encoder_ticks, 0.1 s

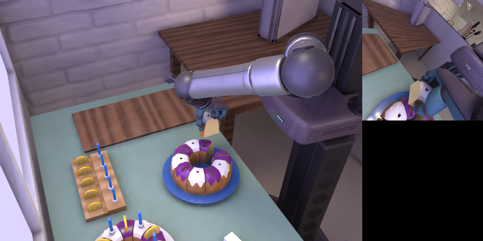R joints -55 66 -68 121 39 68 113, 315 -58 151, 1 -1 -100, -88 -47 0, 52, tips 15 13 124, 24 80 126, 7 80 125, -10 42 59, -21 40 53. Torso joints 818. Base. Camera 658 795 945, -21 -73 -65, -96 29 0
1418,2803,1274,3420,2489,2827,3328,52,15,13,124,24,80,126,7,80,125,-10,42,59,-21,40,53,818,0,0,2048

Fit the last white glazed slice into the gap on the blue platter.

1343,2802,1291,3428,2521,2874,3406,37,15,19,124,24,76,126,7,78,125,-10,41,59,-21,40,53,817,0,0,2048
